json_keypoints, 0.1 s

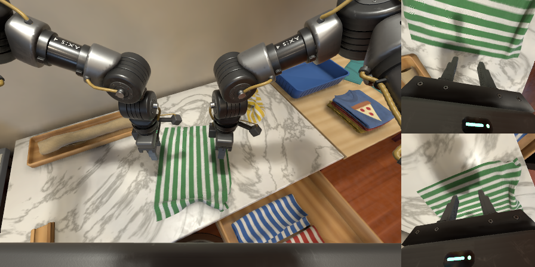R 440 -69 931, -3 0 -100, -100 9 3, 46. L 434 150 932, -3 0 -100, -100 0 3, 46. Base. Head 0 54. Camera 123 0 1462, 58 0 -81, 0 -100 0
{"right": {"points": [444.0, -69.0, 1051.2, 473.3, -72.0, 930.2, 407.5, -65.9, 932.2]}, "left": {"points": [437.3, 150.7, 1051.9, 400.8, 150.5, 932.9, 466.5, 150.4, 930.9]}, "base": [0.0, 0.0, 0.000], "head": [0.001, 0.950]}

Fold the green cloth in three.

{"right": {"points": [481.5, -73.3, 1051.3, 512.3, -74.7, 930.7, 446.2, -71.1, 932.0]}, "left": {"points": [472.7, 146.7, 1052.0, 438.6, 146.5, 932.4, 504.3, 146.3, 931.7]}, "head": [0.004, 0.950]}
